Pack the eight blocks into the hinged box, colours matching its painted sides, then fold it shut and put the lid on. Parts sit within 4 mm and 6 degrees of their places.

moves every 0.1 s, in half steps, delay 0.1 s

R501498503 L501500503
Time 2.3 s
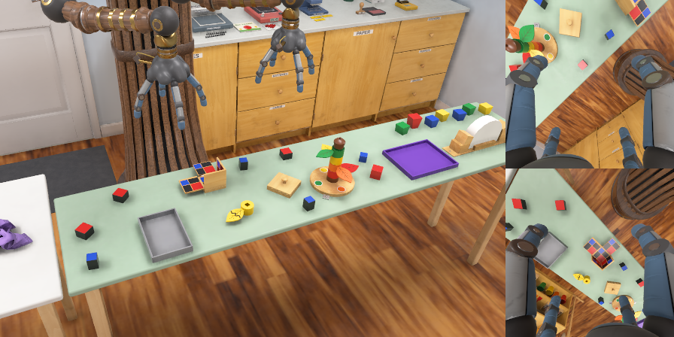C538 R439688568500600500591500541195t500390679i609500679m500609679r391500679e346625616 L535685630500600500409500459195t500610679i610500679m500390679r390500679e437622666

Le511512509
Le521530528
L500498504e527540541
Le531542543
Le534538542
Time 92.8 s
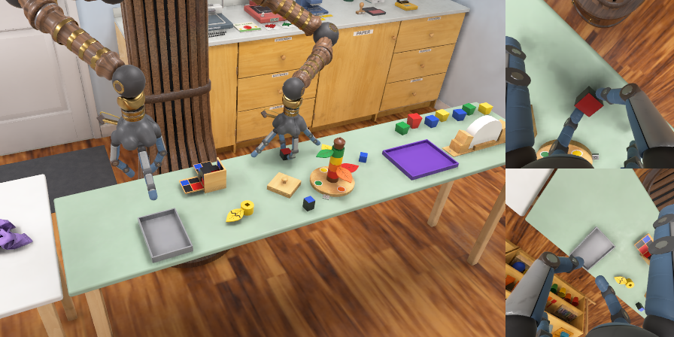C538 R424706507500600500591500541038t500471678i643500660m500529679r354500658e345596563 L542765621500600500464500593041t500530679i643500660m500469678r359500662e582679717

Li492500506r506500505
L499494502t500492497i491500506r505500503
L499466502i493500505r503500502
L496432500498500499500i492500505r503500502e516472493
L481408493497498498500i492500505r506500504e517466482
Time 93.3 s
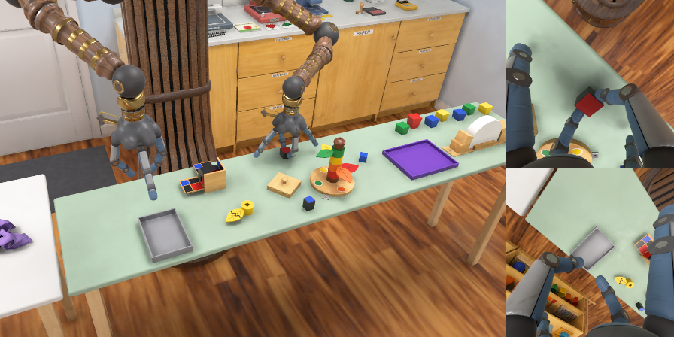C538 R425706507500600500591500541038t500471678i643500660m500529679r354500658e345596563 L542763621500600500464500593035t500527678i632500669m500472678r369500669e582678717

L460404481495498497500e511474465
L427434462493498496500i495500503r503500502e497498434
L399472446490498497500i496500502r501500500e480522407
L385490438490498497500e469532394
L383492439490498497500e460530389
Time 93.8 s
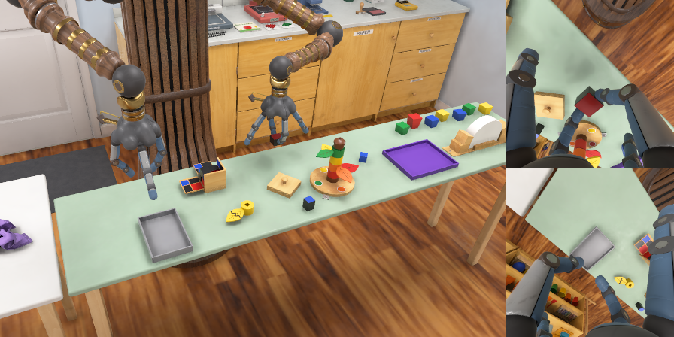C538 R424706507500600500591500541038t500471678i643500660m500529679r354500658e345596563 L528744613503600494462507592035t500527678i623500674m500472678r374500673e583675705

L383492442490498497500i497500501r504500502e450530390
L385492443489498496500r506500503e445526392
L387492444489498496500i497500501e439522393
L388492442490498497500i496500501r504500502e432516394
L388492442490500497500r504500502e427512398
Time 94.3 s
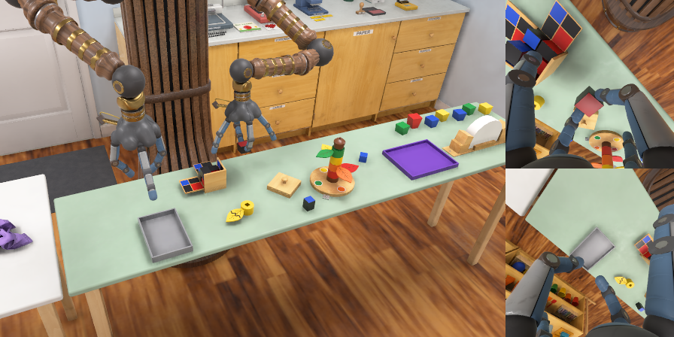C538 R424706507500600500591500541038t500471678i643500660m500529679r354500658e345596563 L496742596507599485460516590035t500527678i618500676m500472678r379500675e569682674

L394492443489500496500e426508409
L415494455489500498500e439504430
L441496470493500500500e457502454
L472496488496500500500
hold
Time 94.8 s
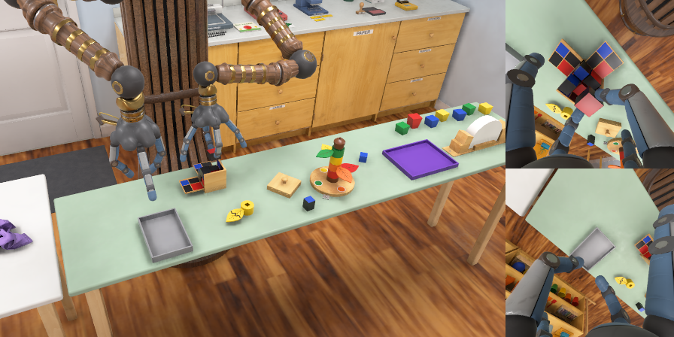C538 R424706507500600500591500541038t500471678i643500660m500529679r354500658e345596563 L470740582510597479460523589035t500527678i615500677m500472678r383500677e551684651

L503498502
hold
hold
hold
hold
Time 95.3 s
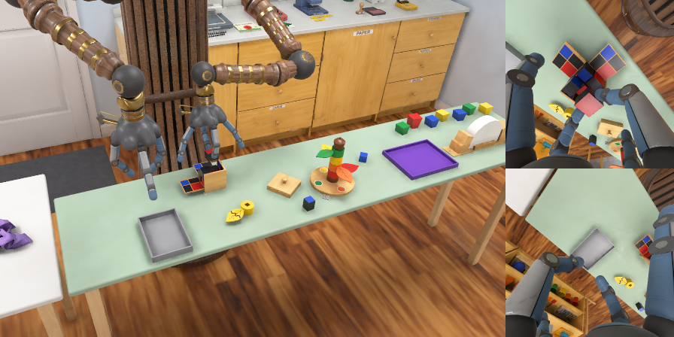C538 R424706507500600500591500541038t500471678i643500660m500529679r354500658e345596563 L469740581510597478460524588035t500527678i615500677m500472678r383500677e550684651

L502498504
hold
hold
hold
L507516495
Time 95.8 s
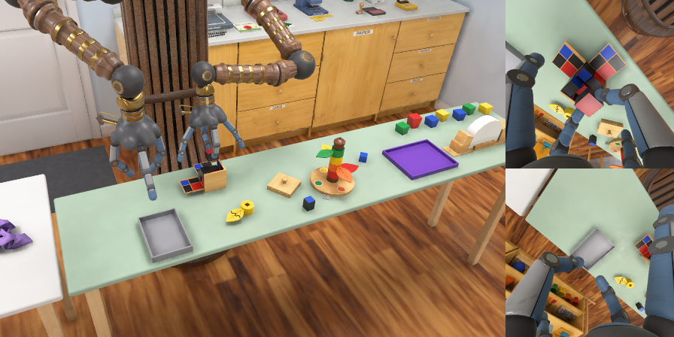C538 R424706507500600500591500541038t500471678i643500660m500529679r354500658e345596563 L470740581510597478460524588035t500527678i615500677m500472678r383500677e551684651

L511532488497498501500
L510538490
L508536493
L505528496e499504502
L503520499t500495498m500508497r501500500
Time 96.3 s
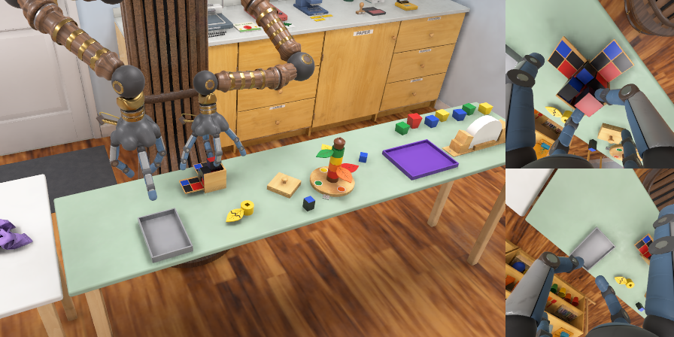C538 R424706507500600500591500541038t500471678i643500660m500529679r354500658e345596563 L472748578510597477459525588035t500527678i615500677m500472678r383500677e550687653

Lt500498499m500503499
Lt500501500m500499500r499500500
Lt500502500m500499500r499500500
Lt500502500m500498500
Lt500502500m500498500
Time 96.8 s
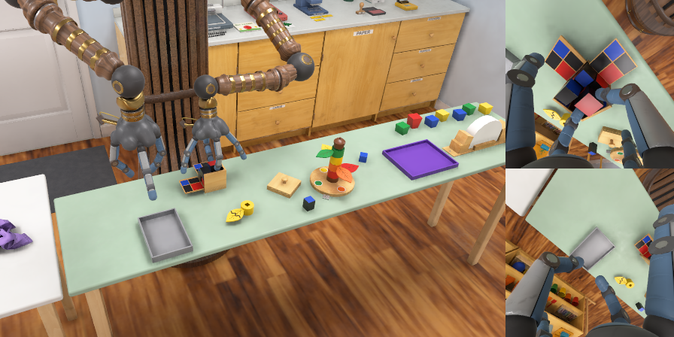C538 R424706507500600500591500541038t500471678i643500660m500529679r354500658e345596563 L472751578510597477459525588039t500529678i615500677m500470679r382500677e550687654

Lt500504500i502500499m500497500r498500499
Lt500503500
Lt500503500i513500494r487500493
Li516500491m500498500r481500488
Li521500488r480500487
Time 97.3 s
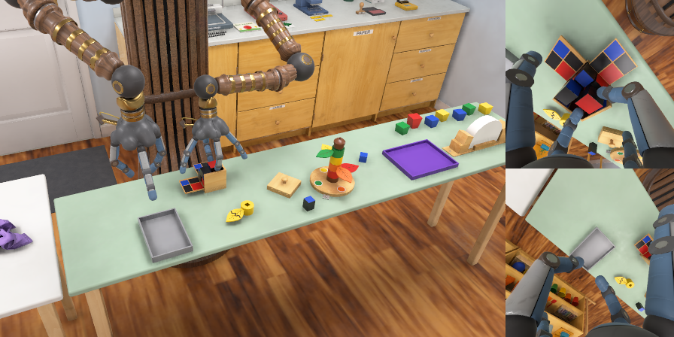C538 R424706507500600500591500541038t500471678i643500660m500529679r354500658e345596563 L472751578510597477459525588046t500533678i622500674m500467679r376500673e550687654

Li518500487r484500488
L501496503t500501500i514500490r490500492
L501490503r494500495
L501488503497500498500i505500496r496500497
L502496501485500494500
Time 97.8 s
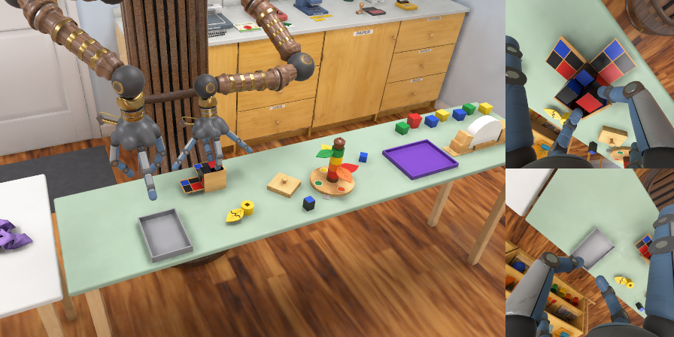C538 R424706507500600500591500541038t500471678i643500660m500529679r354500658e345596563 L472750578510597477459526588048t500534678i645500658m500466679r355500659e551687653

L502502501473500487500
L503502499468500484500r499500499
L504502493469500486500t500499500r498500498e502498501
L507502488475502490500
L509498484483502493500
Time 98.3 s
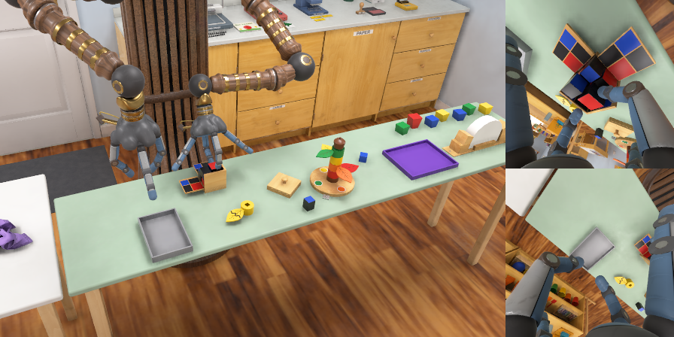C538 R424706507500600500591500541038t500471678i643500660m500529679r354500658e345596563 L473750576521586454464551578048t500534678i646500658m500466679r356500659e551687655

L506498490491500495500
hold
hold
hold
hold
L497472512502496501500
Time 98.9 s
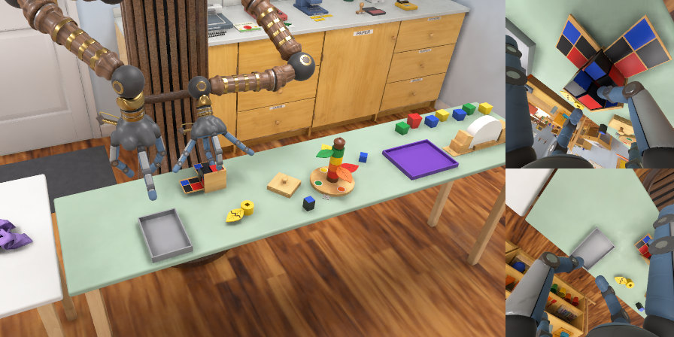C538 R424706507500600500591500541038t500471678i643500660m500529679r354500658e345596563 L474750573523583449466556575048t500533678i646500658m500466679r356500659e551687654

L497444517502490504500e497492489
L519428504505476507500e497492489
L547430486509462512500e497496494
L579464472512454516500e506506513
L603504465510452519500e513516530
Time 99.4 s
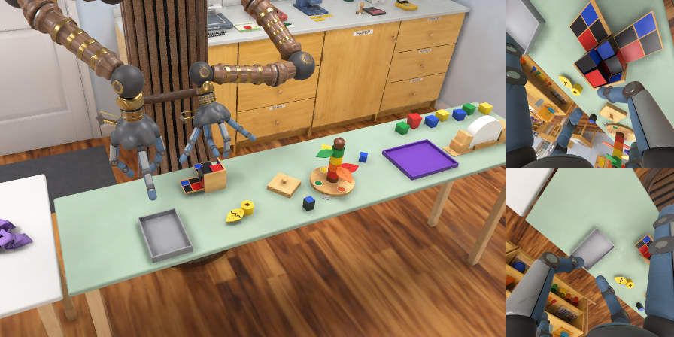C538 R424706507500600500591500541038t500471678i643500660m500529679r354500658e345596563 L480735573527587459446549569048t500533678i646500658m500466679r356500659e551686653

L614522462507450520500e514520536
L614522462507450520500e509516528
L612522463507450520500e503512518
L613522461505450519500e501506510
L613522461505452519500e502500501
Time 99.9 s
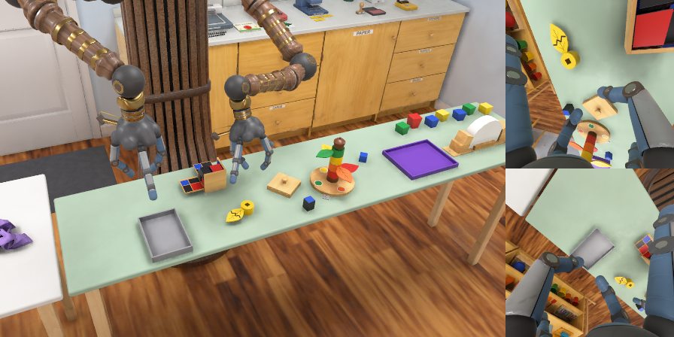C538 R424706507500600500591500541038t500471678i643500660m500529679r354500658e345596563 L511741562523595480412529537048t500533678i646500658m500466679r356500659e554690661

L613522461507452520500e500494493
L613522461507452520500e498488483
L613522464505452519500e498480476
L612520463505452519500e496472467
L605518466504454516500e493466459
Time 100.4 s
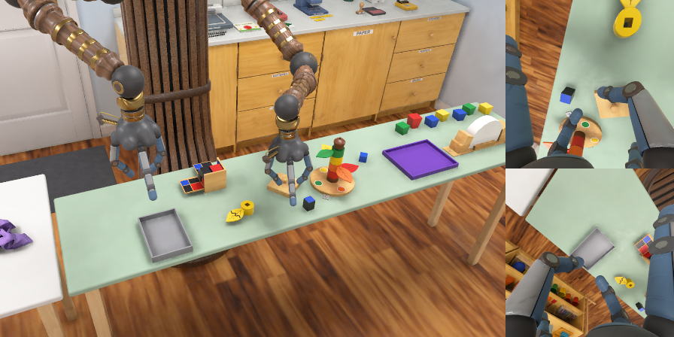C538 R424706507500600500591500541038t500471678i643500660m500529679r354500658e345596563 L542749552509599496401509492048t500533678i646500658m500466679r356500659e554688659

L583514472502464513500e493468461
L558510480502476508500e492470465
L531502490501488503500
L509498501498496499500
hold
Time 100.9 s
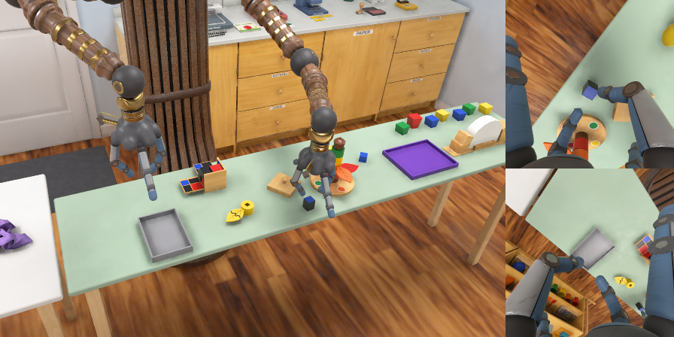C538 R424706507500600500591500541038t500471678i643500660m500529679r354500658e345596563 L559752546499600501405499468048t500533678i646500658m500466679r356500659e553681650

hold
L497522501t500498500m500502500r498500498
L496546500498502499500t500493500m500507500
L496550500t500489500m500511500
L499540502t500489500m500512500
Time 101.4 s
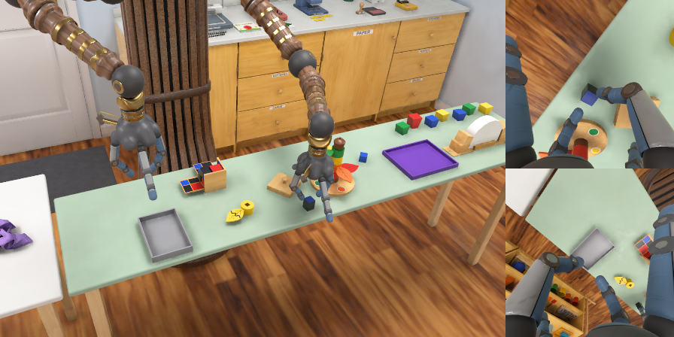C538 R424706507500600500591500541038t500471678i643500660m500529679r354500658e345596563 L558759546500600500405500468040t500529678i646500658m500469679r357500660e552683651

L501522503t500498499i499500500m500504498r498500498
Lt500496498i497500503m500508496r501500500
L500498504t500493496i493500506m500511494r505500504
Li492500506m500510496r507500506
Li491500507r506500505
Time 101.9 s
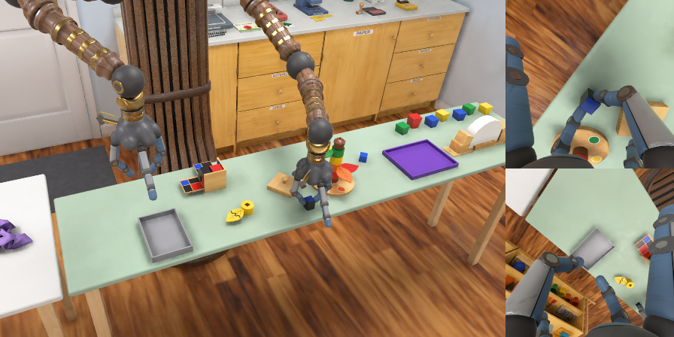C538 R424706507500600500591500541038t500471678i643500660m500529679r354500658e344596563 L558763545500600499405500468026t500523678i642500661m500477677r363500665e550684651

Li492500506r505500503
Li496500503r505500503
hold
hold
hold
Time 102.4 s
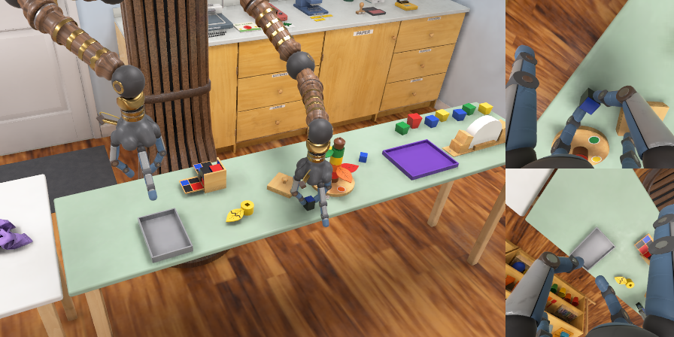C538 R424706507500600500591500541038t500471678i643500660m500529679r354500658e345596563 L558763545500600499405500468026t500522678i630500671m500477678r375500674e550685651

hold
Li499500500r495500497
hold
L498496503
Li495500503
L501498503i493500504
L493486508500502500500
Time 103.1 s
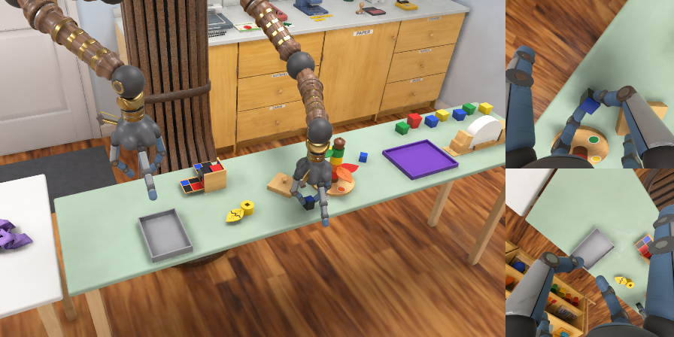C538 R424706507500600500591500541038t500471678i643500660m500529679r354500658e345596563 L558763545500600499405500468026t500522678i628500671m500477678r372500672e550685651

L477464517500510500500
L447458532500524500500i497500501e512510523
L415472550500538500500e510524536
L394484563502548501500i497500501e503532539
L388488567502550501500t500493497i496500501e497532533
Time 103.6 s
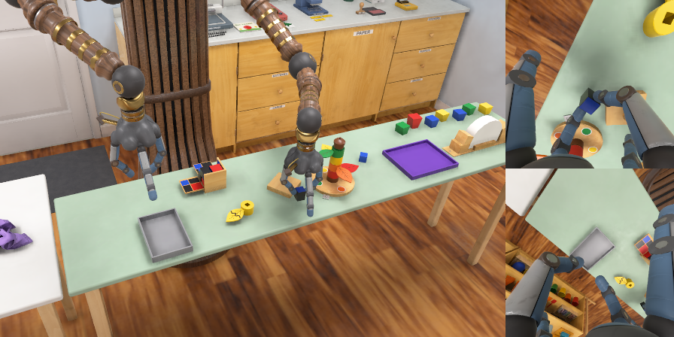C538 R424706507500600500591500541038t500471678i643500660m500529679r354500658e344596563 L547756552501600499401501485026t500522678i620500675m500477678r371500671e553689658

L389488565503550499500e494526527
L389490565504552500500e493522519
L389490565503552502500e492518514
L389488565503550502500e491514508
L407502557503544502500e489510503
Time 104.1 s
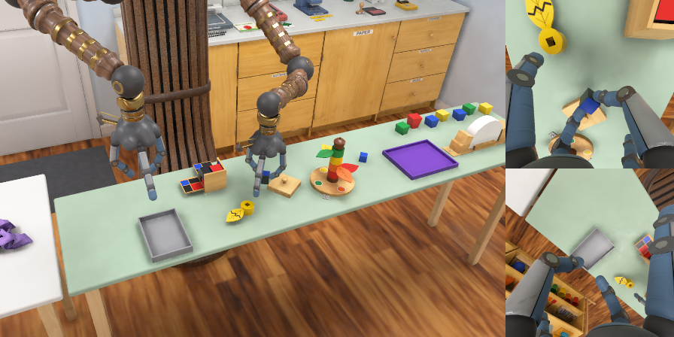C538 R424706507500600500591500541038t500471678i643500660m500529679r354500658e345596563 L516753569501600499406501533026t500522678i616500676m500477678r371500671e552697667

L439530538503536502500
L467536520502524501500
L488518509
hold
hold
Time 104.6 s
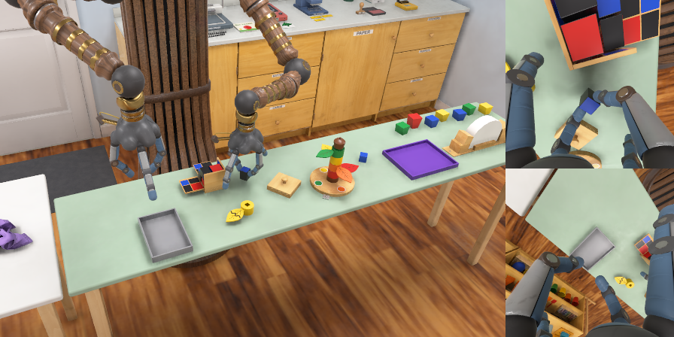C538 R424706507500600500591500541038t500471678i643500660m500529679r354500658e345596563 L501757578501600500419501558026t500522678i616500676m500477678r371500671e550700669

hold
L501514503502512501500
L501528503503524499500
L501526503502520501500
L500516504500510500500t500495497m499507497
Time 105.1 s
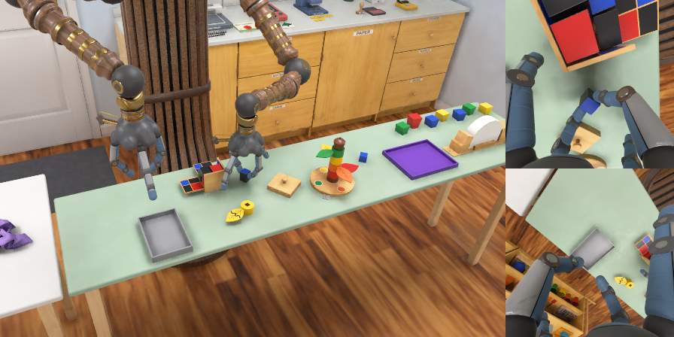C538 R424706507500600500591500541038t500471678i643500660m500529679r354500658e345596563 L501761578501600501424500565026t500522678i616500676m500477678r371500671e550700669

L500508504t500498499m500502499
Lt500501500m500499500
Lt500501500m500499500
Lt500502500m500498500
Lt500503500m500498500
Lt500506500i507500497m500495500r496500497
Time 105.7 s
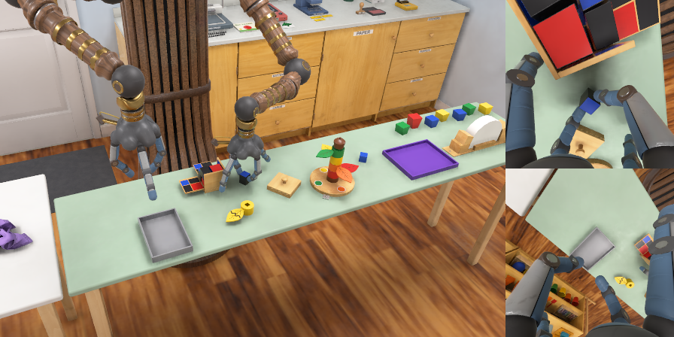C538 R424706507500600500591500541038t500471678i643500660m500529679r354500658e345596563 L500763578501600501427500568030t500524678i616500676m500475678r371500671e550700669

Li518500490r492500495
Li520500489r494500495
Lt500502501i516500490r488500490
L502498501501498498500i513500491r490500492
L502498501508492493500i510500492m500499500r489500492
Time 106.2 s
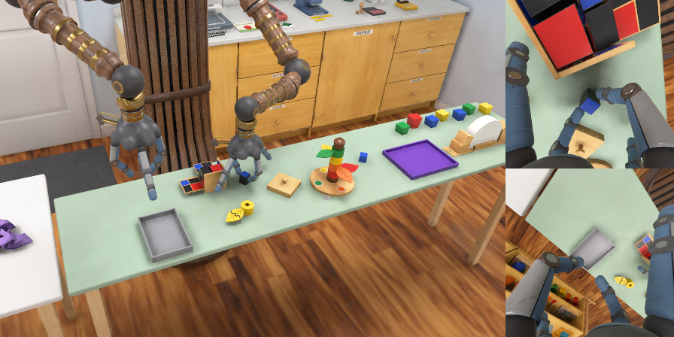C538 R424706507500600500591500541038t500471678i643500660m500529679r354500658e345596563 L500763578501600501427500568040t500530679i636500665m500470678r363500665e550700669

L500496500516486488500e484478447
L498496499521484484500i504500496r497500497
L501496498518484485500e482468439
L500496500509490492500r498500498
L501496503504498498500r495500496
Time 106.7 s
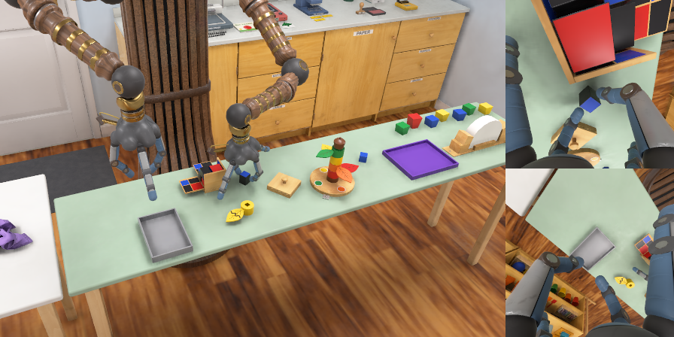C538 R424706507500600500591500541038t500471678i643500660m500529679r354500658e345596563 L501763578511598516419500558042t500531679i645500658m500469678r358500661e546695658

Lr495500496
Lr497500497
Lt500497500m500502501
L501500503498502499500t500494500m500504501e506490494
L501502505m500505500e510484494
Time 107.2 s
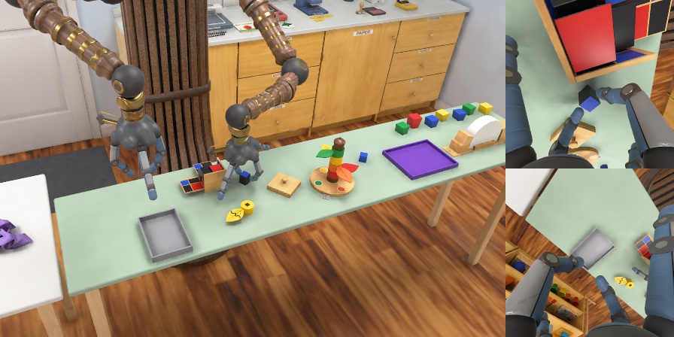C538 R424706507500600500591500541038t500471678i643500660m500529679r354500658e345596563 L501762578512598517419499558040t500529679i646500657m500470679r356500659e546694656

Lt500494500m500506500
L502498504500502500500t500498499m500504498r498500498
Lt500496498i497500503m500506497r501500500
Lt500499499i501500500m500502499r497500497
Lt500496499i497500503m500504499r498500498
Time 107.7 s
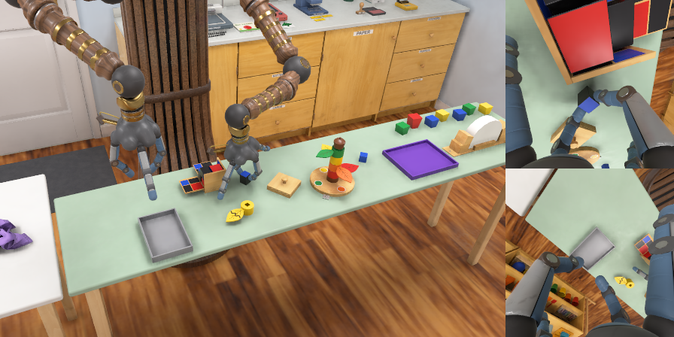C538 R424706507500600500591500541038t500471678i643500660m500529679r354500658e345596563 L501763578513598517420500560027t500523678i645500658m500476678r359500662e548692656

Li493500506r499500499
Lr501500500
L501494503496500502500i493500505r501500501
L503490506492500507500i495500504
L507490511483498513500i495500503r498500498
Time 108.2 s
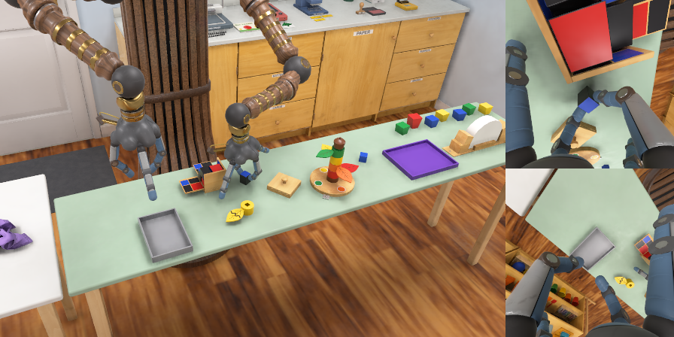C538 R424706507500600500591500541038t500471678i643500660m500529679r354500658e345596563 L501762578511598515420500560027t500522679i637500665m500476679r364500666e548692656

L512492516476498518500i495500503r499500499
L512496519471500522500
L512498519469500521500r503500502e526534596
L511502518472500521500
L509504517475502520500
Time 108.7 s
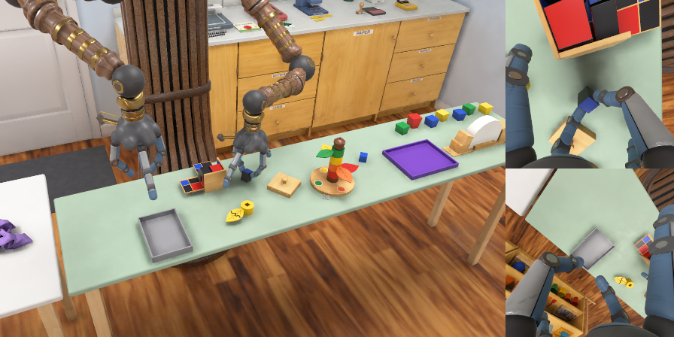C538 R424706507500600500591500541038t500471678i643500660m500529679r354500658e345596563 L503761581493599490419501559027t500522679i631500668m500476679r363500665e555700678

L506506510483500513500m500505498r503500502
L502506504
L501504505504500498500r503500502
L506502510508500493500
L509502512508500493500
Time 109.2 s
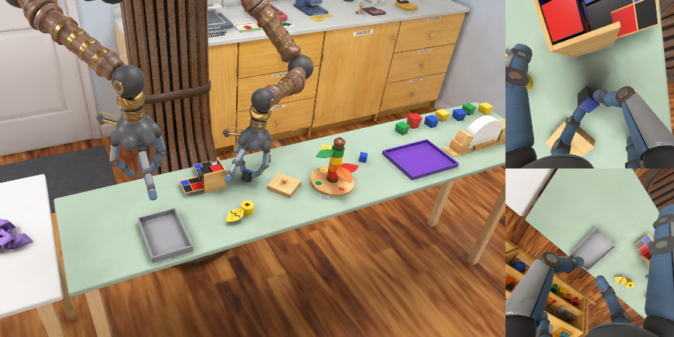C538 R424706507500600500591500541038t500471678i643500660m500529679r354500658e345596563 L504762583487598482419500559026t500522679i631500668m500476679r367500668e556705691

L509504512507500495500
L508506514507500495500
L506508513506500494500
L506508510505500496500
L506508510506500497500
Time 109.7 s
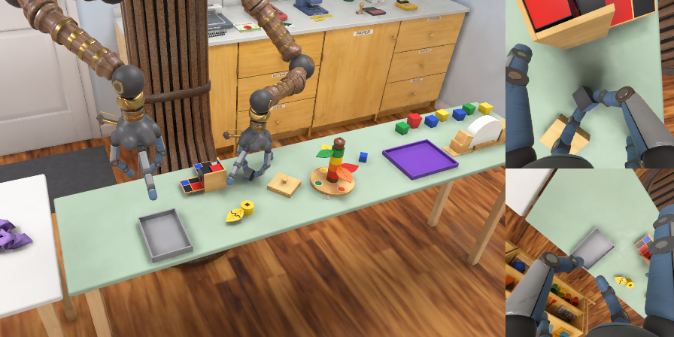C538 R424706507500600500591500541038t500471678i643500660m500529679r354500658e345596563 L507764586492599488419500559026t500522679i631500668m500476679r368500668e556704689

L506510510507500495500
L505510507506500494500
L505510507505500496500
L503512506505500496500t500498499m500503499
L502506504504500498500t500499500m500501500
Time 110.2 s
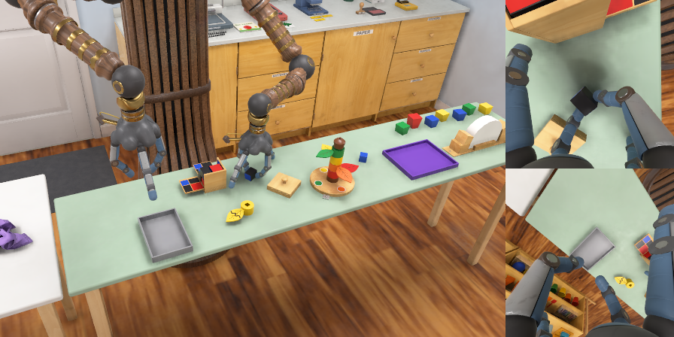C538 R424706507500600500591500541038t500471678i643500660m500529679r354500658e345596563 L508767588496600494419500559026t500522679i631500668m500476679r368500668e556703687

L501500503t500501500m500499500
Lt500502500m500499500
Lt500503500m500498500
Lt500503500m500497500
Lt500507500i503500498m500494500r498500498
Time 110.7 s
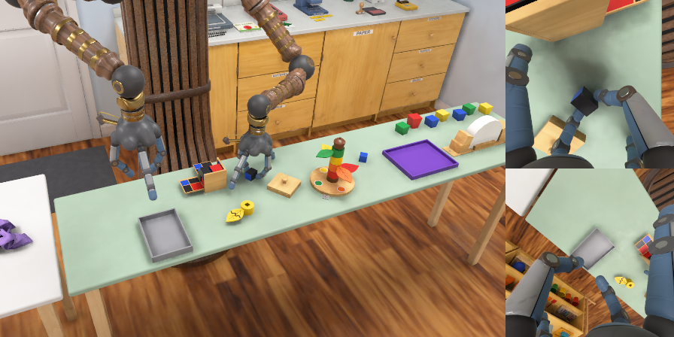C538 R424706507500600500591500541038t500471678i643500660m500529679r354500658e345596563 L508768588497600495419500559030t500524679i631500668m500475679r368500668e556703686

Lt500507500i508500494m500493500r492500494
Lt500507500i510500493m500496500r489500492
Li509500493r490500492
L500496500i507500495r493500495
L492486493505500496500t500499500i505500496m500502500e501484466
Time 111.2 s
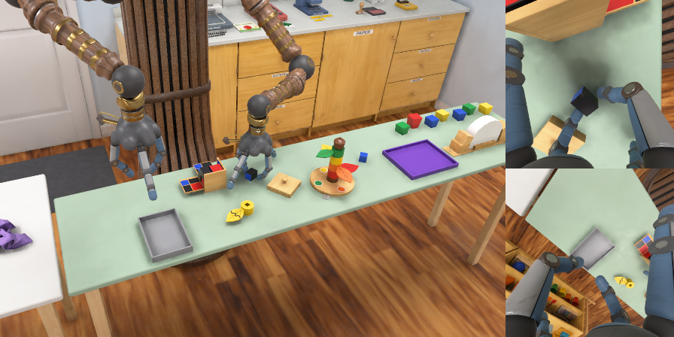C538 R424706507500600500591500541038t500471678i643500660m500529679r354500658e345596563 L508768588497600495419500559044t500533678i641500661m500469679r358500661e556703686

L487478486508500493500t500497499i499500501m500504498r502500502
L490484490i493500505r506500505
Lt500501500i502500499m500500501r499500499
L501496503500500500500t500499500i501500500m500502500r500500499
Li498500502r503500502
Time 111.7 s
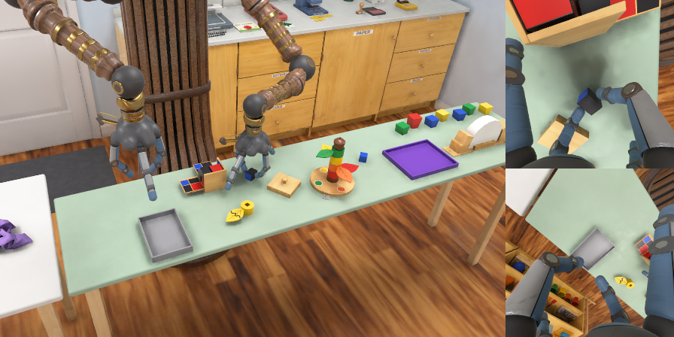C538 R424706507500600500591500541038t500471678i643500660m500529679r354500658e345596563 L507765586500600500419500559040t500531678i642500661m500472678r358500661e556700679

Lt500499501i502500498m500501501r497500497
L501500503t500495501i503500497m500503501
L502500501t500490501m500503501
L502500501501500498500t500495500m500505500
Lt500494500m500505500
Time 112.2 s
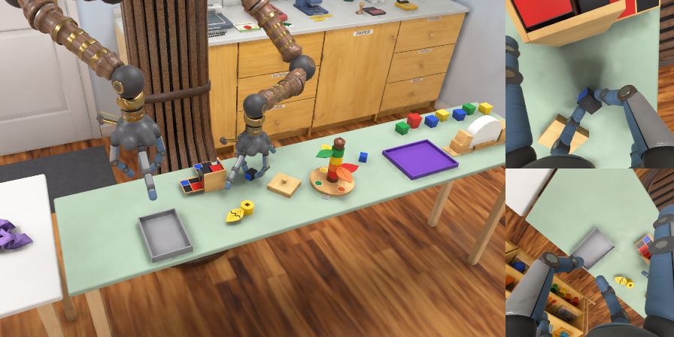C538 R424706507500600500591500541038t500471678i643500660m500529679r354500658e345596563 L507765586500600500419500559029t500524679i645500658m500475679r355500658e556700679

L501498503500500500500t500498498i499500501m500505498r500500501
Lt500494497i495500504m500508496r503500503
Lt500492495i492500506m500512493r508500506
Li492500506r508500506
Lt500492496i492500506r508500506
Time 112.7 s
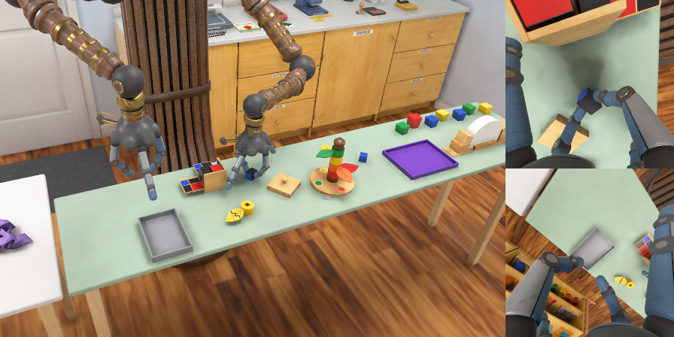C538 R424706507500600500591500541038t500471678i643500660m500529679r354500658e345596563 L507765586500600500419500559025t500522678i640500662m500478678r359500662e556700678

Li492500506r508500506
L501494503i492500505m500511495r508500505
L501472503i492500505r508500505
L498444503498504499500i492500505r508500505
L493416505494510494500i493500504r508500505e519468479
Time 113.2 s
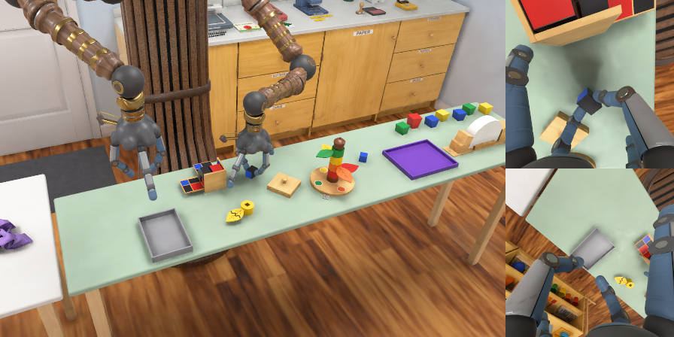C538 R424706507500600500591500541038t500471678i643500660m500529679r354500658e345596563 L507761586500600500420500559025t500522678i629500670m500477679r371500669e556699678

L482404503490516490500i493500504r508500504e526454467
L448420502486524485500i492500504r508500504e527440449
L412446505482530483500m500512494r507500504e508448438
L395462506479532484500i494500503r505500503e484468435
L390468506478532485500e470482436
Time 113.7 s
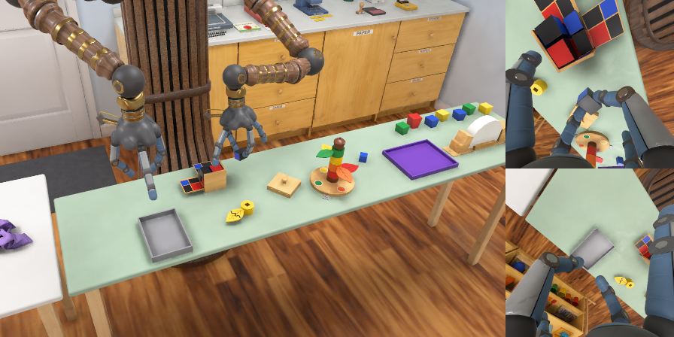C538 R424706507500600500591500541038t500471678i643500660m500529679r354500658e345596563 L493741586511598485435519574025t500522678i619500675m500477678r382500676e561688668

L391472504478532485500e460486433
L399480506478530485500e456486436
L430506506482524487500
L460530505488518493500
L486524504494510499500
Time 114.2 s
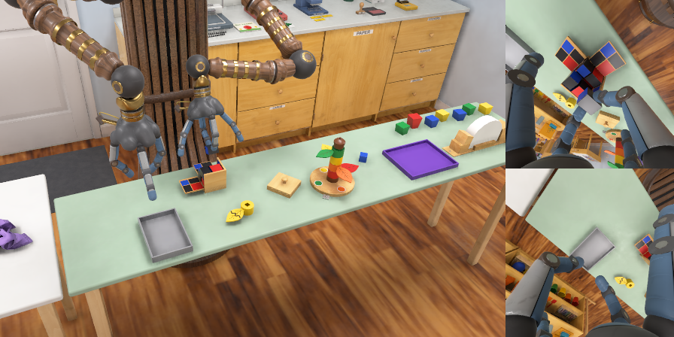C538 R424706507500600500591500541038t500471678i643500660m500529679r354500658e345596563 L468738586518591464460541582025t500522678i616500677m500478678r384500677e552684652

L500508504
hold
hold
L504516498
L508534491498500499500
